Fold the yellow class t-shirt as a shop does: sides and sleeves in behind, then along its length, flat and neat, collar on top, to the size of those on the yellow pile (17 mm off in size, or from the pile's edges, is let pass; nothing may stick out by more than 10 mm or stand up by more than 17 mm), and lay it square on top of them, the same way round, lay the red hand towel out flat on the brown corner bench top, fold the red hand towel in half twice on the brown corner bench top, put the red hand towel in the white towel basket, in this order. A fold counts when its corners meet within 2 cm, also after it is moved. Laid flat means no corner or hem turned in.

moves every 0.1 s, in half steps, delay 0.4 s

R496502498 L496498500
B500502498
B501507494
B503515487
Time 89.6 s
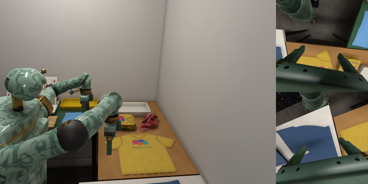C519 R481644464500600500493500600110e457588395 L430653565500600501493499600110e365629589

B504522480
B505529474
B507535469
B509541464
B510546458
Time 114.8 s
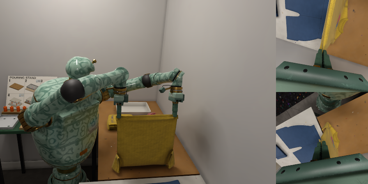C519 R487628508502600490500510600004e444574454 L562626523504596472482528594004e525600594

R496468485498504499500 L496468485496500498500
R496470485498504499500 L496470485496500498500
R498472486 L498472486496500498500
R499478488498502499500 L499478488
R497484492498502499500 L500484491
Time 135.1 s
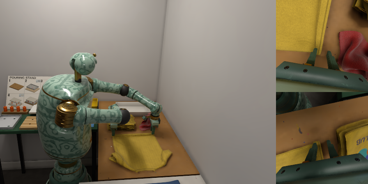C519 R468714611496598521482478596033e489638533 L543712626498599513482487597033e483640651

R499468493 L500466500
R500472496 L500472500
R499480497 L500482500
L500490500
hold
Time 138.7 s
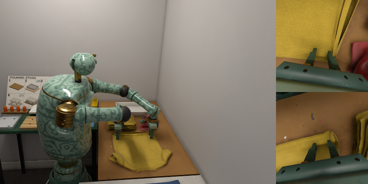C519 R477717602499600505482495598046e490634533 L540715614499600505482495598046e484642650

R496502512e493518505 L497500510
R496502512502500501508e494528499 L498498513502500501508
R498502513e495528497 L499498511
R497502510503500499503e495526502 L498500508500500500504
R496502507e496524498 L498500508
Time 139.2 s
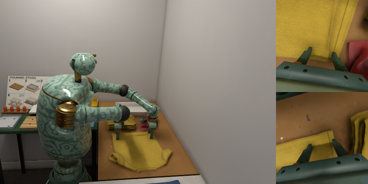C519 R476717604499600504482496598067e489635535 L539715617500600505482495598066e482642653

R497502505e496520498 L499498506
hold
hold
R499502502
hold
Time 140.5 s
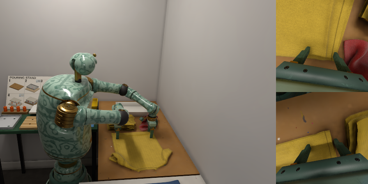C519 R476716607499600505482495598078e487641535 L539714620499600505482495598078e481641655

R499478479497508501496 L492476498500508500496
R501478467498514499500 L486478497497512501500
R502478456496518500492 L482476496496518500495
R500478446496524500500 L476476495496524500500
R500478442496528500493e522494451 L470478494496526500495
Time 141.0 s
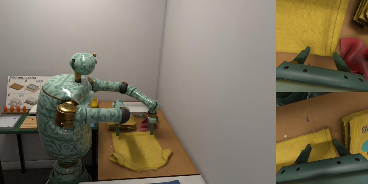C519 R476708605499600505484495599071e490636533 L538706620499600505484495599078e481637657

R501482436496530500500 L467482495497528501500
R499486435496530500494 L465484494498530499495
R499490439497528501500 L465488494498530499500
R497492443497528501496 L462492495497530501496
R497496447497526501500 L461496494497530501500
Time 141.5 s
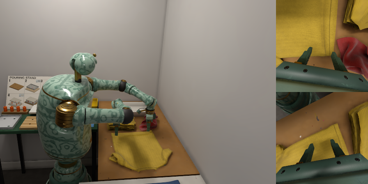C519 R477703594500600502501498600056e495633524 L533701619500600502501498600065e478635662

R499500448498526499496 L458498495500530500495
R496502449500526500500 L453500495500532500500
R494502448500526500495 L449500495500534500495
R494502448500528500500 L444500497500536500500
R494502448500528500496e500514451 L442502496500536500495
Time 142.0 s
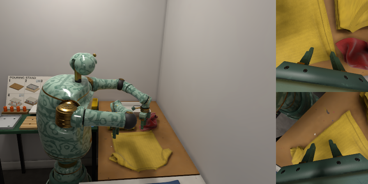C519 R477700578500600500528500596046e499633510 L523699617500600500529500596056e474635667

R495502451500528500500e497516452 L439504497500536500500
R495502451498528499497 L437502496500536500495
R494504453497526501500 L439502497500536500500
R494504454499526502497 L439504497502536501497
R494504459500524500500 L444504497502534501500
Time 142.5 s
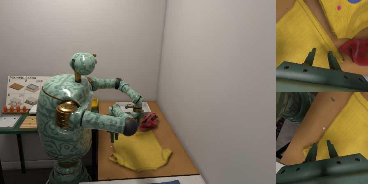C519 R476701564500600501552500586033e500635496 L509699615501600500558500582041e468635673

R495504464500520500500 L448504497500532500500
R496504467500518500500 L452504498499528502500
R496504471498516499497 L456506498499524502496
R496506476498512499500 L462508497500520500500
R495508478500510500500 L463510497500520500500
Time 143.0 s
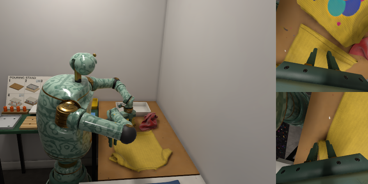C519 R475702551500600500571500570027e499637483 L493700614501600500582499558033e462636677

R497512479500510500500 L466512497500520500500
R498514481500510500497 L468514497500518500500
R497514483500510500500 L468518497500516500500
R497514483500508500500 L470518498500516500497
R498514486500508500500 L475516497500514500500
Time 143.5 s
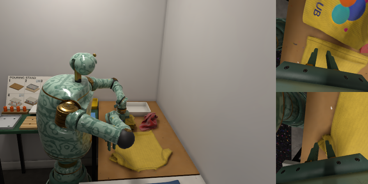C519 R474704544500600500580500560024e497639476 L482702613500600500593500538029e458638680

R499512488500506500500 L479514496500510500500
R499508493500504500500 L483512498500508500500
R498506495 L491508500500506500500
L496502500
hold
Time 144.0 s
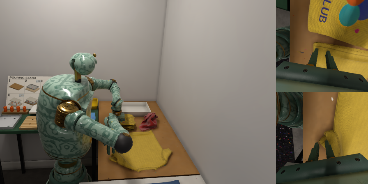C519 R473708539500600500585500553021e495642471 L474707612500600500597500523026e455641681

hold
hold
R498500499501506498500 L498504499
R498504499500510496500 L498508499
R496508498502516492500 L496512498
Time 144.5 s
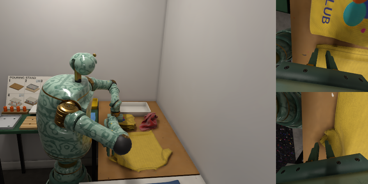C519 R473709538500600500586500551021e494643469 L471708612500600500598500518026e454643681

R496510496503522490500 L496514498
R496510496504524488500 L496516498
R496512496504522488500e500502504 L496518498
R496514498504518491500e504496506 L496518498
R498512499503512495500e504496506 L496514498
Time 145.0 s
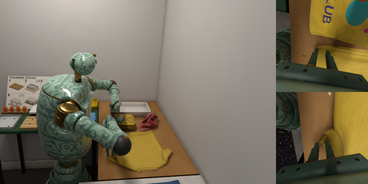C519 R473710537504600501590496543021e494644469 L471711612500600500598500518026e454644681

R499512497501506498500e504498506 L498512499
R501512498e503496504 L500508500
R501512498 L500506500
R502512501 L500506500
R502510501
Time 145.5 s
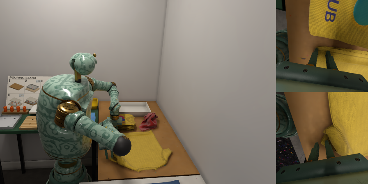C519 R472714537512599502595488527021e494645470 L470715611500600500598500518026e454646680

R500506500 L498504499
hold
hold
hold
R500504500 L500506500
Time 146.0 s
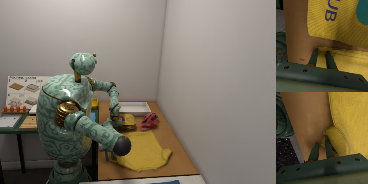C519 R472717537512599502596488527021e494645471 L470716612500600500598500518026e454647680

hold
L498508499
R500504500498500499497 L498508499499500502494
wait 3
R502504501501500498496 L498508499500500500495
hold
R500504500500500500497
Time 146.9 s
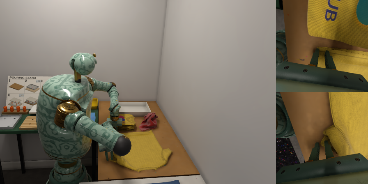C519 R472717537512599502596488527018e494645471 L470717612500600500598500518020e454647680

hold
hold
R500504500500500500497 L498508499499500502494
hold
R501504498500500500497 L498508499499500502497
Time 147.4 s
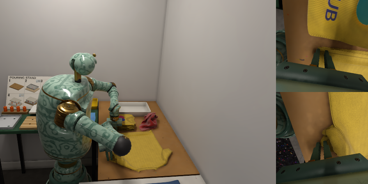C519 R472717537512599502595488527011e494645471 L470717611501600500598499518016e454648679

hold
R500504500500502500505
R500504500500502500495
hold
hold
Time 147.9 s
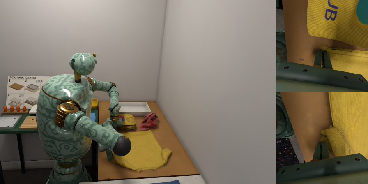C519 R472717537512599502595488527002e494646470 L471717611501600500598499518006e454648679

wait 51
R497502496499500502500 L497506501
R494500495497502505500
R491494491498504508500 L498504499499500502495
R489490490498504508500 L497500501
R487488491498504508500 L500498500
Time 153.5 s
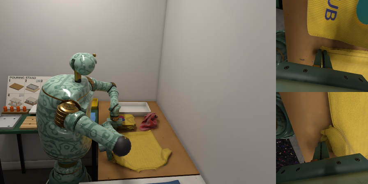C519 R472717537512599503596488526002e494646470 L471717611501600500598499518006e454648679

R487488491498506508500 L500496500
R488486492498506508500 L500494500
R488486492499506506500 L498494499
R487486491499504506500 L498494499
R487486491499504506500 L500494500
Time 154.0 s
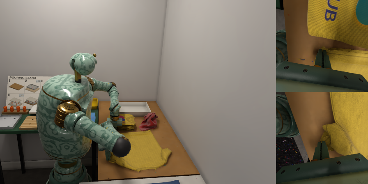C519 R470715534505600501597495523002e493645468 L471716611500600500598500518002e454647680

R488486492499504506500 L500494500
R490484493498506504500 L500494500
R492484494498506504500 L500494500
R495484497500504504500 L499496502
R496482498500504504500 L499496502
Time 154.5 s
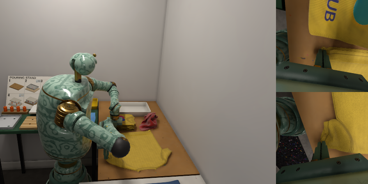C519 R467711532499600500598501518002e493644466 L470715611500600500598500518002e454647680

R498480499498504504500 L500494500
R497478501498504504500
R499478502499504502500 L500496500
R500478500499504502500 L500496500
R500478500499504502500 L500496500
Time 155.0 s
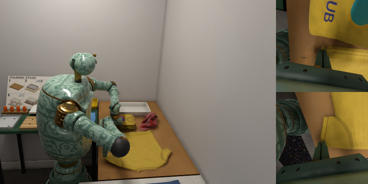C519 R465706531495600499599505514002e493642464 L471713612500600500598500518002e454646680

R498484499
R498490499499502502500 L500498500
hold
hold
R500500500 L500500500
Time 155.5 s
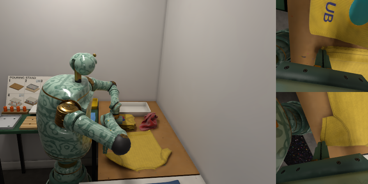C519 R465700531494600498599506510002e493639464 L471712612500600500598500518002e454645680

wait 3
R502494501 L500496500
R506486501 L502494501
R510482503 L502494501501500503500
R510482503501502503500 L502494501
R513482502 L503492499501498503500
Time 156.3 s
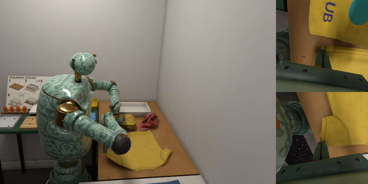C519 R465700531493600498599507510002e493639464 L471712612500600500598500518002e454645680

R514480503 L502492501498498504500
R516478504 L504492502498500504500
R518478504 L505492503500500504500
R522478504499502502500 L506490501500500504500
R525478503 L506490501500500504500
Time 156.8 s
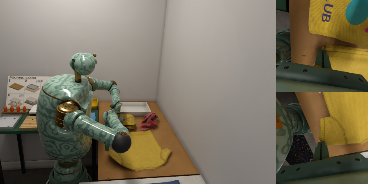C519 R468695532492600498599508509002e494636463 L472710612498600500598502519002e455644680

R529478505 L506490501500500504500
R530478508 L508490502498498504500
R532478507499500502500 L508492502497498505500
R534478508499502502500 L508492502499500506500
R538480508499502502500 L510492503500500504500
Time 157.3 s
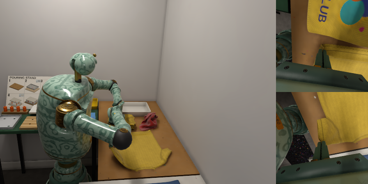C519 R475689533491600498599509508002e494631463 L473708612493600499598507519002e456642680

R540484509 L512490504500500504500
R542486510499502502500 L512492504499498506500
R544486511 L512494504499498506500
R547490510 L513494502499500506500
R548492511501502503500 L513494502499500506500
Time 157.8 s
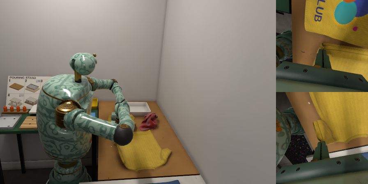C519 R485683536489599497599511507002e495626465 L476706613489599498597512520002e457640680

R550496511 L513496504499498506500
R551498514 L513498504499498506500
R549502513500500500500 L514500503499500506500
R549504513499502502500 L516500504499500506500
R550508511 L516500504499498506500
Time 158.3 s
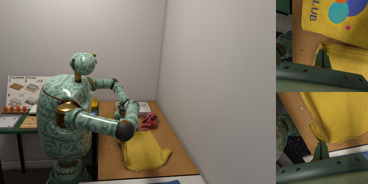C519 R497681538487599498599513506002e496623467 L479704614483599497596517521002e458639679

R549512513 L514502503499498506500
R547514512500502500500 L513502504499500506500
R546516511499502502500 L513504504499500506500
R544520511 L512506504499498506500
R541524511 L512506504
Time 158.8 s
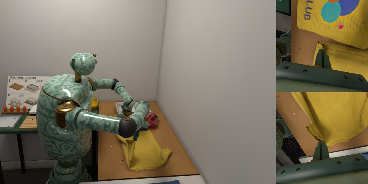C519 R511683542486599497599515505002e498622473 L484705615477597496595523522002e460639678

R537526512500502500500 L511506501499500506500
R535526511499502502500 L511506501499500506500
R534528508 L510508503499498506500
R530530508 L508508502499498506500
R523530507500502500500 L506508501
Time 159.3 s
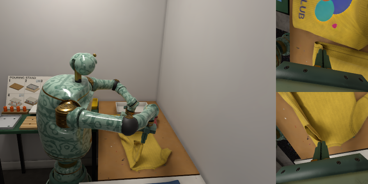C519 R524689546484599497599516504002e500625483 L488706616471596495593529522002e463640676

R522530504501502503500 L504508500498500504500
R520532505 L504510502499500506500
R517530506 L504510502499500506500
R514530503498502499500 L504508500500498504500
R513528502 L504506500500498504500
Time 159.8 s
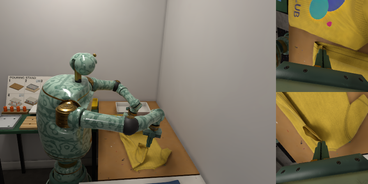C519 R531697547482598496598518502002e501628490 L490708617467594494591533523002e465641674

R510528503500502500500 L502508501
R505526503 L502508501498500504500
R504524502499500502500 L500506500498500504500
R504522500 L500506500501500503500
R502522501 L500506500501500503500
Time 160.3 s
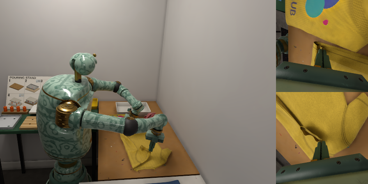C519 R536705548481598496598519501002e500633496 L491711617462592493589538524002e466642673

R503520499500502500500 L500504500
R503516499 L498504499498498504500
R500514500 L498504499
hold
hold
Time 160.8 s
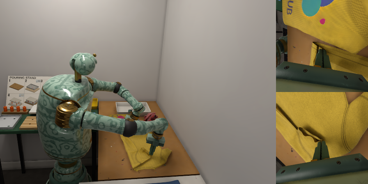C519 R537712549480598496598520501002e500638500 L492713617460591493588541523002e467644671

hold
hold
hold
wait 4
R498500499499500502500
hold
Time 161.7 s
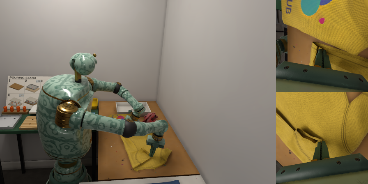C519 R537714549480598496598520500002e499639502 L492714617459591492588542524002e467644671

hold
R496494498
R495490497
R491484496
R487478494
R484476492
R484476492
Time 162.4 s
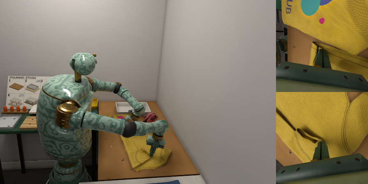C519 R537714549480598496598521500002e499639501 L492714617459591492588542524002e467644671

R484480492
R481482493e499498475
R481486493
R481490493
R484494496
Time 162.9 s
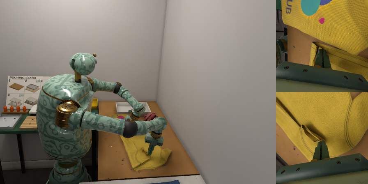C519 R533708547480598496598520500002e500635494 L492714617459591492588542524002e467644671

R487496498 L500500500502500501511
R495500497 L502498501
R500506500 L506496501500500500504
R504514502 L510496503
R505518503 L512498504
